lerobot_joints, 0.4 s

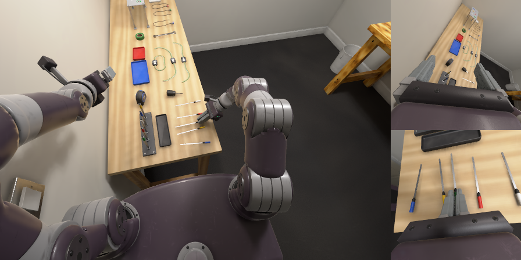R joints 15 60 46 42 -129 -60 -144, 497 -151 27, -2 70 -72, 100 3 0, 7. L joints 1 -19 26 127 -3 -14 -158, 473 194 416, 86 0 -51, 18 -94 29, 94. Torso joints 771. Camera 7 -15 829, 48 -11 -87, -22 -98 0
{"right_j1.pos": 15.0, "right_j2.pos": 59.7, "right_j3.pos": 45.8, "right_j4.pos": 42.0, "right_j5.pos": -129.5, "right_j6.pos": -60.0, "right_j7.pos": -144.0, "right_grip.pos": 8, "left_j1.pos": 1.2, "left_j2.pos": -19.0, "left_j3.pos": 26.4, "left_j4.pos": 127.4, "left_j5.pos": -3.1, "left_j6.pos": -14.1, "left_j7.pos": -157.7, "left_grip.pos": 100, "t1.pos": 770.9}

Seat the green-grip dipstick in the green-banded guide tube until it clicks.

{"right_j1.pos": 12.6, "right_j2.pos": 38.3, "right_j3.pos": 49.1, "right_j4.pos": 59.6, "right_j5.pos": -127.8, "right_j6.pos": -57.7, "right_j7.pos": -119.3, "right_grip.pos": 5, "left_j1.pos": 1.1, "left_j2.pos": -19.0, "left_j3.pos": 26.4, "left_j4.pos": 127.5, "left_j5.pos": -3.0, "left_j6.pos": -14.1, "left_j7.pos": -157.8, "left_grip.pos": 100, "t1.pos": 770.9}
